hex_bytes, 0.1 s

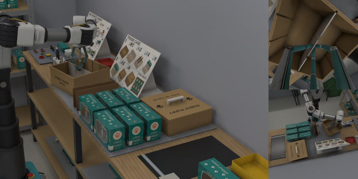R -327 927 2361, -3 100 -3, -74 -4 -67, 0, tips 0 -8 199, 4 3 199, -4 3 199. Base. Camera 1044, 0 41 91, 100 -1 0

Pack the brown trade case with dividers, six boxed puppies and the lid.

800800800800800800FFF8007E380180F8017F57F18027F5800800800
